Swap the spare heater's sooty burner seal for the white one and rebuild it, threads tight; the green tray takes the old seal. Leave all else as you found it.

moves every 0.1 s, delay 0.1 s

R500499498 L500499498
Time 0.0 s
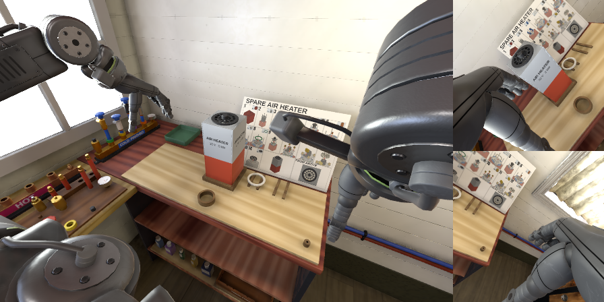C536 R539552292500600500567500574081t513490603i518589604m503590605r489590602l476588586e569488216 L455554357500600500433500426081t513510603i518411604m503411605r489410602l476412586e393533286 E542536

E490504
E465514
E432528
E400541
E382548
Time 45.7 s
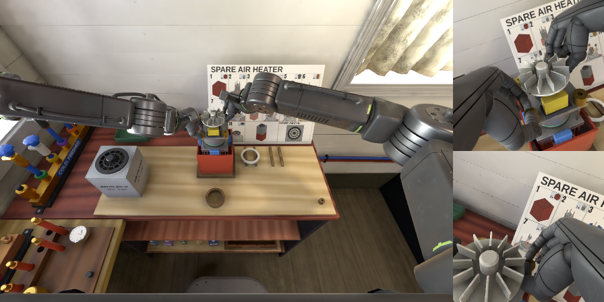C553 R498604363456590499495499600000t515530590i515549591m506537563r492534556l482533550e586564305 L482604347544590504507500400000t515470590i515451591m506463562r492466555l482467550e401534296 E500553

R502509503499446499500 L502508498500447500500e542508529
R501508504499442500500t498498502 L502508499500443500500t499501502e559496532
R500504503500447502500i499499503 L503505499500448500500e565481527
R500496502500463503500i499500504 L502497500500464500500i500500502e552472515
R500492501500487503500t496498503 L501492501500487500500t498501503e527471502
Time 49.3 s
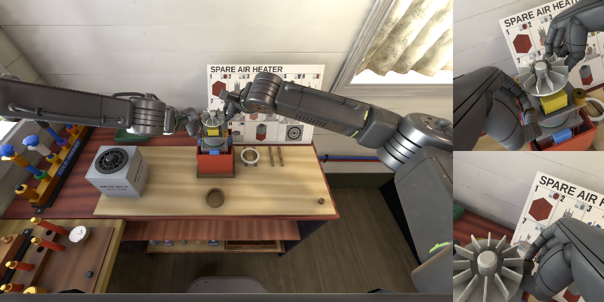C553 R498604363456590498495500600000t516531590i515549591m506537563r492534556l482533550e585568304 L482604347544590504508500400000t515470589i515451591m506463562r492466555l482467550e401535296 E500553

R500508503499437501500 L502508499500439500500e559499534
R500504503500443502500t498497502i500499503 L502505499500444501500t499500502e570478529
R499496502500460503500t497497502 L502497500500462501500t498500503i499500503e558466516
R500491500500487503500t496498502i499500504 L501492501500487501500e531466502
R501492499500518501500t496498502i499501503 L500492501501517501500t498501503e490482490
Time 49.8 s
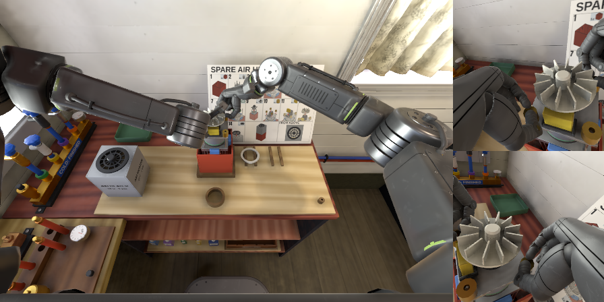C553 R498604364471590468429502570000t517530590i516548590m506537563r492534556l482533550e579568308 L482604347531590531571499430000t515470589i515451590m506463562r492466555l482467550e420531307 E500553

R501494497501543499500i499502502e528487491 L500494500501541500500e454504481
R500496493501558499500t500501500i500501499e523502489 L498495498500556500500t500500499i500500499e436517473
R498496492501564500500t501501499e508516493 L497497497500563499500t501500499e437522470
R498501497502554502500e497521496 L497502499501552499500
R499509502i500500499 L498511501502532499500e475519488
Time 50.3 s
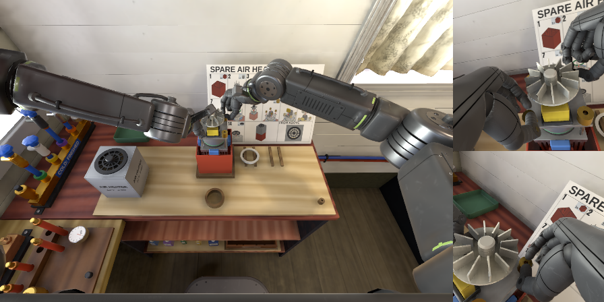C553 R498603362461591485471503596001t513529591i515549592m506537563r492534556l482533550e585567304 L483603346541591512531498405000t514470591i515451592m506463562r492466555l482467550e407531299 E500553

R501513503501502502500 L500513501502501499500
R502511501500470501500 L501510499501471500500
R502509502499448500500t500500501 L502509498500450500500e533513526
R501508504499438500500i500499502 L502509499500439500500e556502534
R500506504500439501500 L503507499500440500500t498500502e571481532
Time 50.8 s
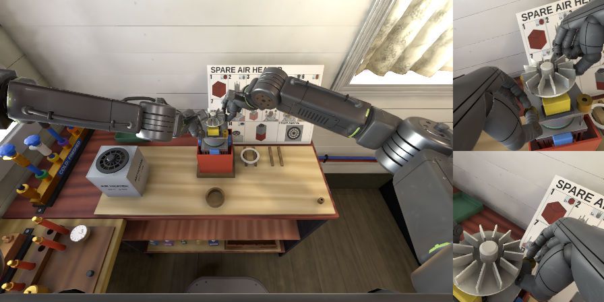C552 R498605364459590487471501596000t516531589i515550590m506537563r492534556l482533550e585570305 L482605347541590513530500405000t516470589i515451590m506463562r492466555l482467550e404537300 E500553

R500498503500455503500t498499502 L502499500500456500500i500500502e563470520
R500492501500479503500i499500504 L501493501500480501500t497500502i499500503e538466505
R501492500500513502500t496499502 L500492502500512501500e495478491
R501493498500540500500e526493491 L499493501500538500500t499500502e459500481
R499495494500558500500t499500500e523507488 L498495498500556500500t500500501e436516473
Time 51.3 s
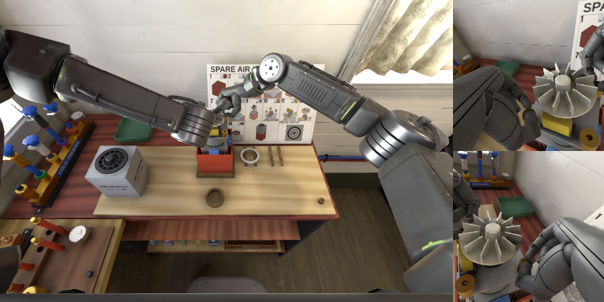C553 R498603363470590468430501571000t514530591i515548593m506537563r492534556l482533550e579569306 L482603347531590530571499430000t513470591i515451593m506463562r492466555l482467550e421527305 E500553

R498496493501567500500t501500499i500500499e508518491 L498497497501565499500t501500500i500500499e435522469
R498501496502556502500e497521495 L497502498502554499500t501500499e452522475
R499509501503536502500e494518497 L498511500
R500513502501501502500i500500499e499507498 L499513500501500499500
R501511502500469500500 L501510499500470500500
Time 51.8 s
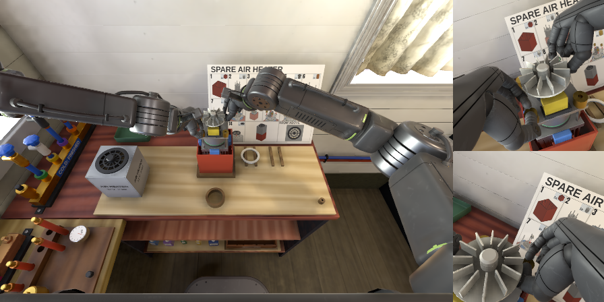C553 R498604363457590497496501600000t514530590i515549592m506537563r492534556l482533550e585573303 L483604346543590503507499400000t514470590i515451592m506463562r492466555l482467550e402534296 E500553

R502510502499446500500t500500501 L502509498500448500500e538513528
R501509504499435500500 L502509499500436500500e559501535
R500504504500439502500 L503505499500440500500t499500502e572480531
R500496503500457503500t497499502i499500503 L502498500500458500500e560468518
R500491501500485503500i499501504 L501492501501486501500t498500503i499500503e531466502
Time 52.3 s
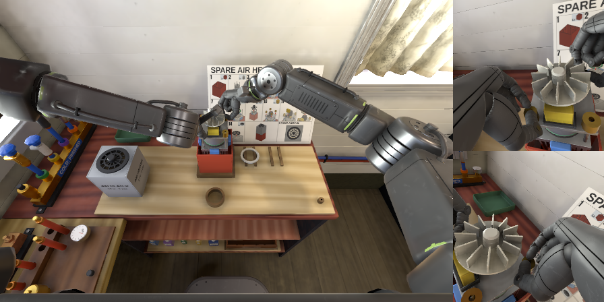C552 R498605364468591473439502579000t517530589i516548589m506537563r492534556l482533550e580571307 L482605348535590527562499422000t516470589i516451590m506463562r492466555l482467550e415535306 E500553

R501492500500521501500t496499502 L500492502500520500500e487482488
R501494497500548500500i499502502e527502488 L499494500500546500500e448507478
R499495494501564500500t500501500i500501500e521507489 L498495498500562500500t501500500i500500499e433518471
R497497493502566501500t501501499i500500499 L497498497501564499500t501500499e438524470
R497504497502549502500 L497505499502547499500
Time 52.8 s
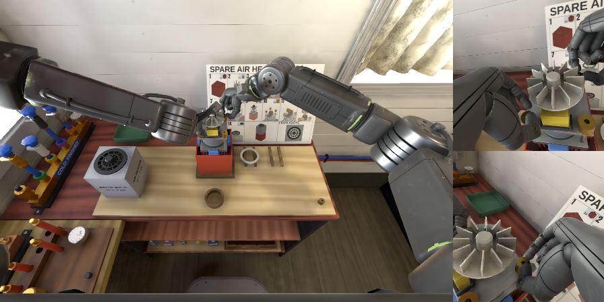C553 R499603362462591480459503591001t513530591i515550593m506537563r492534556l482533550e584571303 L483603346539591517543498410001t514470592i515451593m506463562r492466555l482467550e410530300 E500553

R499511501502523502500 L498513500502522499500
R501513502500487501500 L500513500501487499500
R502510501499459500500 L502510499500460500500e525516521
R502509503499441500500 L502509499500442500500e545508531
R501508504499434501500t499498502 L503508499500435500500e568490535
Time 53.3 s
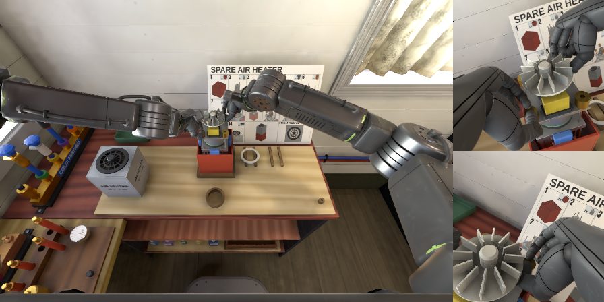C552 R498605364458590491480501598000t516531589i515549590m506537563r492534556l482533550e585573304 L482605347542590509522500402000t516470589i515451590m506463562r492466555l482467550e403537299 E500553

R500502504500445503500 L503502499500446500500t498500502e568473526
R500494502t497498502 L502494500t497499502i499500503e552466512
R501491501500500502500i499500503 L501492501501500501500e513470496
R501492499500533500500t496498502i499501503e523498491 L500493501501531500500t498500502e469493484
R500494495500557499500i500500501e527503488 L498494499500554500500t500500501e439513474
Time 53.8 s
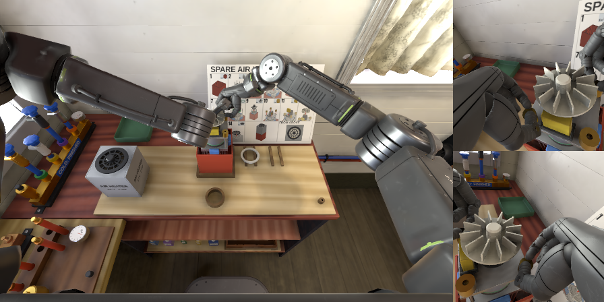C553 R498604363470590468428501569000t515530591i515549592m506537563r492534556l482533550e578571306 L482603347530590531572499431000t514470591i515451592m506463562r492466555l482467550e422528305 E500553

R498495492501568500500t499500500i500500499e516508491 L497496497500566500500t501500500i500500499e431522469
R497499495502561502500t501501499e502511495 L496501498502558499500t501500499e446524473
R498508499503541503500e496512498 L497509500502538499500e469522485
R500513502502508502500 L499513500502507499500e490521499
R501512502500474501500 L501511500501475500500e511518513
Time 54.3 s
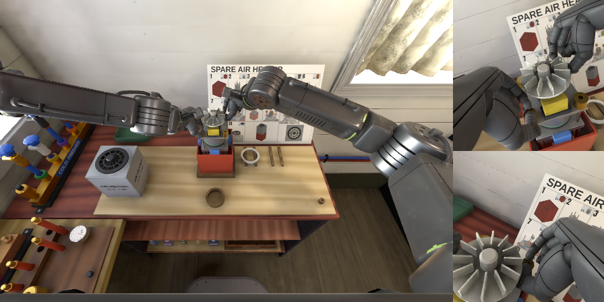C553 R498603363457590497495501600001t514529591i515549592m506537563r492534556l482533550e585573303 L483604346543590503509499400000t514470591i515451592m506463562r492466555l482467550e402534296 E500553

R502510502499449500500 L502509498500451500500e534513526
R502509504499437500500 L502509499499438500500e555505534
R500506504500436501500 L503507499500438500500t499501502e572483533
R500498503500453503500i500499503 L502499500500454500500e564470521
R500492502500478503500t496499502 L502493501501479501500t498501503i499500503e539465506
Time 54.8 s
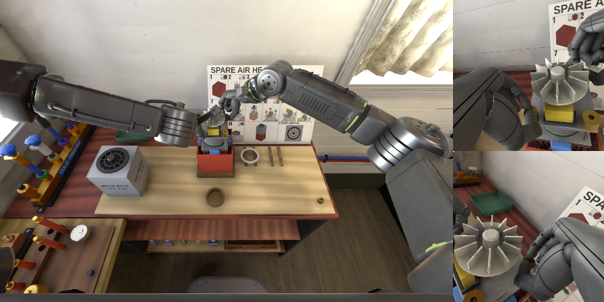C552 R499605364467591474441502581000t517530589i516549589m506537563r492534556l482533550e581571306 L482605348535590525559499420000t515470589i516451590m506463562r492466555l482467550e414535305 E500553

R501492501500515501500i499501504e512497496 L501492502501513500500
R501493498500544500500e526500489 L500493500500541500500e454503479
R499495494501563500500t498500501i499501501e524506488 L498495498500560500500t500500501e433517471
R497496493502568501500t501500500e509511493 L496497497501566500500t501499500i500500499e434524469
R497502496502553502500i500500499e498513497 L496504499502551499500t501499499e455522477
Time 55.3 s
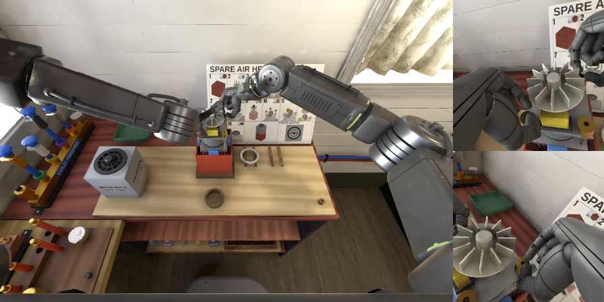C553 R499603362463591479456503590001t513530591i515549593m506537563r492534556l482533550e583571303 L483603346538590518546498411001t514471592i515451593m506463562r492466555l482467550e411529300 E500553

R499510500502529503500i500500498e495512498 L497512500502528499500
R501513502500494501500t501500499 L500513500501493499500
R502511502499463500500 L502510499500464500500
R502509503499443500500 L502509499499444500500e542512530
R501508504499434501500 L502509499499435499500e564495535
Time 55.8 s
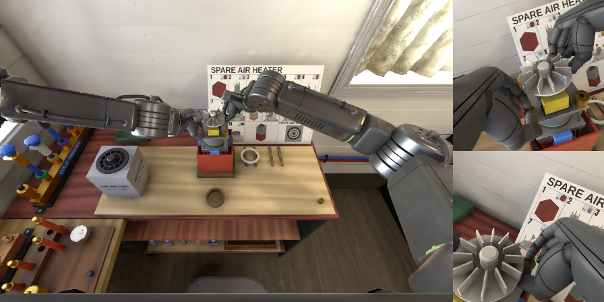C552 R498605364458590492483501599000t516530589i515549590m506537563r492534556l482533550e585574304 L482605347542590508519500402000t516470589i515451591m506463562r492466555l482467550e402537298 E500553

R500503504500442502500t498499502i500499503 L502504499500443500500t498500502e570474528
R500495503500461503500t497499502 L502496500501462501500e557465515
R500491501501493502500t495500502i499501504 L501492501501493501500e523468499
R500492499501527501500 L500493502501526500500i499500502e478488486
R500494496501553500500i499502502e528501488 L499494500500550500500i500500501e442511476
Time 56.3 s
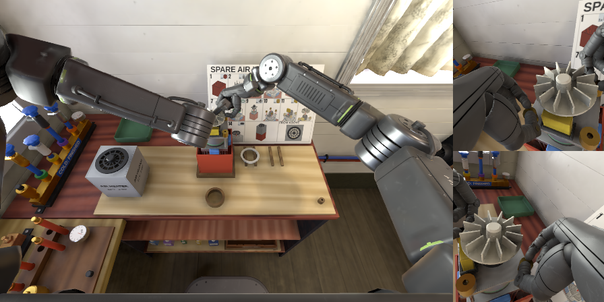C553 R498604363471590467427501569000t515530591i516548592m506537563r492534556l482533550e577571306 L482604347530590531573499432000t514470590i515451592m506463562r492466555l482467550e422528305 E500553

R499495493501566500500i500501500e518508490 L497495497500564500500e433520470
R498495494501564502500t501500500i500500499e503512495 L496496497501561500500t501500499i500500499e442522471
R498495498502545503500t502500499 L497497499502543499500
hold
hold
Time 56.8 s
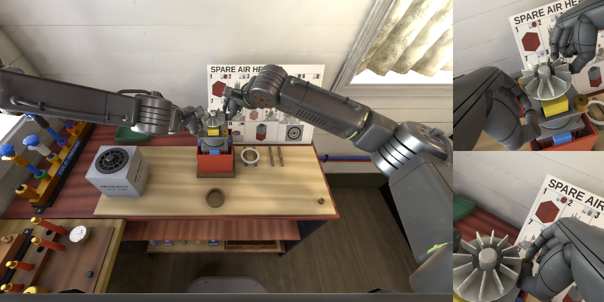C553 R499602363457590496493501600000t513530591i515549592m506537563r492534556l482533550e585573303 L483602346543590503510499400000t514470591i515451592m506463562r492466555l482467550e402533296 E500553

hold
Rt501500500
hold
hold
hold
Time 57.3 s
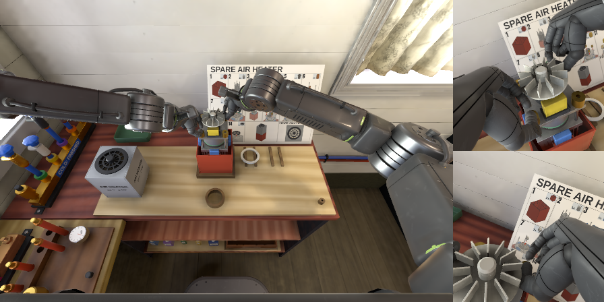C553 R498602363456590500501501600000t514530590i515549592m506537563r492534556l482533550e584573303 L482602346544590501503500400000t515470590i515451592m506463562r492466555l482467550e400533294 E500553

R500508499 L500507499
R500514500501497500500 L500514499500497500500
R500515500500478499500 L500514498500479500500i500501500
R500510500500457499500 L501509498500459500500e526517522
R501509502499441499500 L502508498500442500500i500500501e543509531
R501508503499433500500t499499502 L503508498500435500500t499501502e567491536
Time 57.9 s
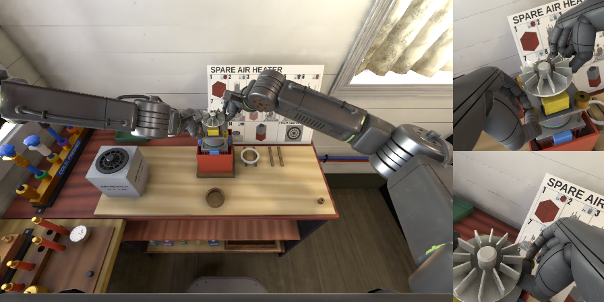C553 R498605364458590492482501598000t516531589i515549590m506537563r492534556l482533550e584573303 L482605347543590509520500402000t516469589i515451590m506463562r492466555l482467550e402537298 E500553

R500502503500444502500 L503502498500445500500e571474528
R499494502501464503500t497498502 L502494499501465501500t498501503i499500503e555464514
R500491500501497502500t496498503i499500504 L501491501501497501500i499500503e516468497
R501492498501530501500e522497492 L500492501500529500500t498502503e473489484
R501494495500555500500i500500501e527503487 L499494499500553500500e439511473
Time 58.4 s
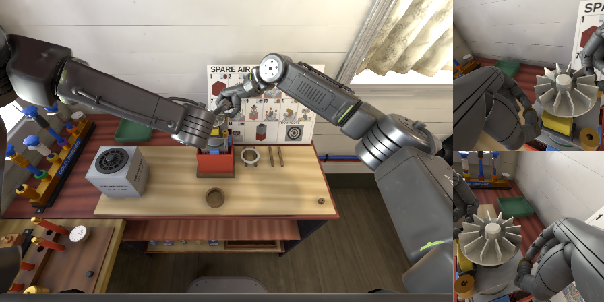C553 R498604363471590468427501569000t515530591i515549592m506537563r492534556l482533550e577571306 L482604347530590532573500432000t514470591i515451592m506463562r492466555l482467550e422528305 E500553

R499496493501567500500i500500499e517509490 L497496497500566500500t500500499i500500499e432521469
R498499495502562502500t500501499e502512495 L497500498502560500500t501499499e444523472
R498507499503543503500t501501499i500500499e496512498 L497508500502541499500
R500512502502513502500t501501498 L499513501502511499500
R501512502500478501500 L501511500501478499500
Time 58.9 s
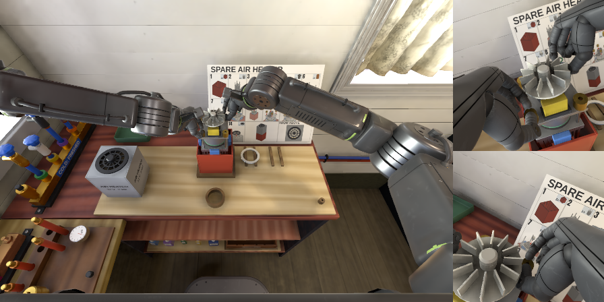C553 R498603363457590497494500600001t513529592i515549592m506537563r492534556l482533550e585574303 L483603346543590503509499400000t514470591i515451592m506463562r492466555l482467550e402533296 E500553

R502510502499452499500 L502509499500453500500e529512524
R502509504498437499500 L502509499500439500500e553504534
R501507504499435501500t499499502 L502507499500437500500e572484534
R500499504500451503500 L502500500500453500500e564470522
R500492502500475503500i499500503 L501493501500476501500e542465507
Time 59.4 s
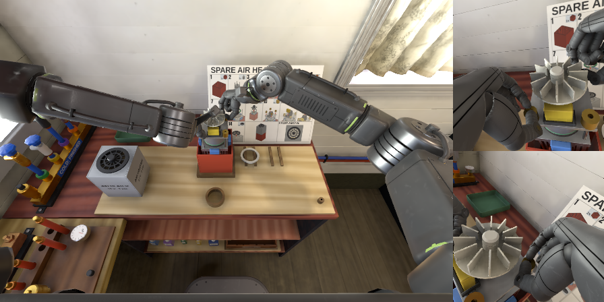C552 R498605364467591474443502582000t516530589i516549590m506537563r492534556l482533550e581572306 L482605348536590525558499419000t516470589i515451590m506463562r492466555l482467550e413536305 E500553

R501492501500510501500t496500502i499501503 L500492502500509501500t498500502e500477492
R501493498500539500500e525498490 L499493501500537500500e459500481
R500495494501559500500e525506488 L498494498501557500500e435516472
R498496493502568501500t500500499i500500499e511512491 L497496496501566499500t501500500e434522468
R497501496503557502500t501500499 L497502498502555499500t501500499e452522475
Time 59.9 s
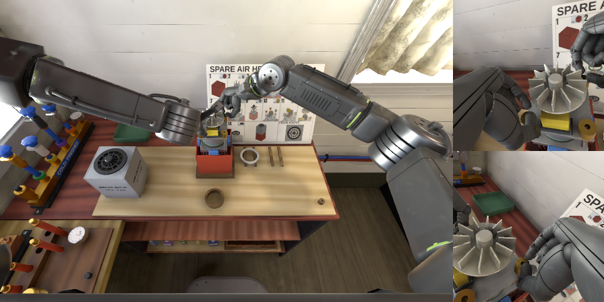C553 R499603362464591478453503588000t513530591i515549593m506537563r492534556l482533550e583570303 L482603346538590520549499413000t514470591i515451592m506463562r492466555l482467550e412529300 E500553

R499508500 L498511500
R500513502501501502500 L500514501501500499500
R502511502499468501500 L501510500501469500500
R502510502498446500500 L502509498500447500500e537511528
R501509504499435500500 L502508498500437500500e559499535
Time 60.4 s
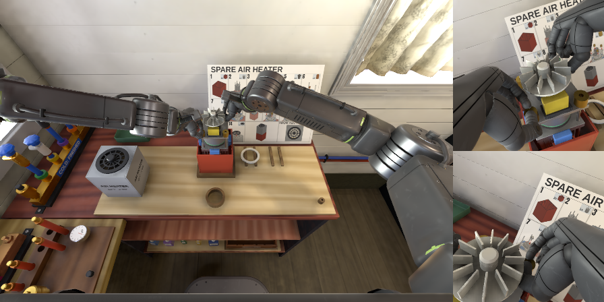C553 R498604364458590494486500599000t515531589i515549590m506537563r492534556l482533550e585574304 L482604347543590507516500401000t515470589i515451591m506463562r492466555l482467550e402537298 E500553

R500504504500439502500t498498502 L503505499500441500500t499500502e572477531
R500496503500457503500i499500503 L502497500500459500500t498500502e561467518
R500491502500486503500t496499503i499501504 L501492501500486501500t498500503i500500503e531465502
R501492500500521501500 L500492501500519500500t498500503e487482488
R501494497501548500500e527500489 L499493500500546500500e448507477
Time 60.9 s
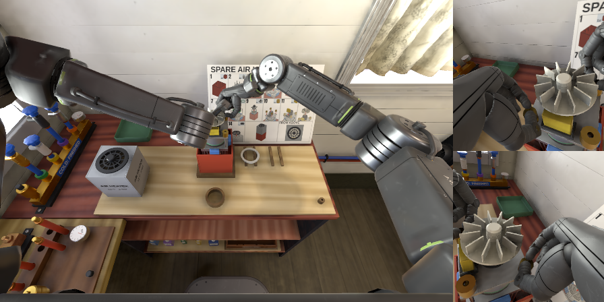C553 R498604363471590468427501569000t515530590i515548592m506537563r492534556l482533550e577571306 L482604347530590532573500431000t514470590i515451592m506463562r492466555l482467550e422529306 E500553

R499495493501564500500t498499501i500500499e521507489 L498495497501562500500t501500500i500500499e432518470
R497497493502566501500t499499500 L497498497501564500500t501500499e438524470
R497504497502549503500t500499500 L497505499502547499500
R499511501502523503500t501500499 L498512501502522499500
R501513502500487501500t502501499 L500513500501487499500
